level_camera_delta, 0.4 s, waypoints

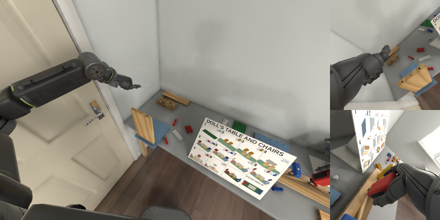R 764 613 156, -1 100 0, 84 1 -55, 63, tips 13 1 105, 18 77 106, 3 77 105, -10 78 102, -23 77 91. L -176 364 447, 0 100 0, -55 0 -84, 0, tips 62 -73 58, 17 -36 53, 4 -34 54, -8 -31 49, -18 -32 46. Base. Camera 1556, 0 73 68, 100 0 0

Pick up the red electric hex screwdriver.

R500502500500500500496t500503500i500498500m500496500r500497500l500496501 L500500500500500500500t499500500i500501501m500500500r500501501l500500500 B500500500
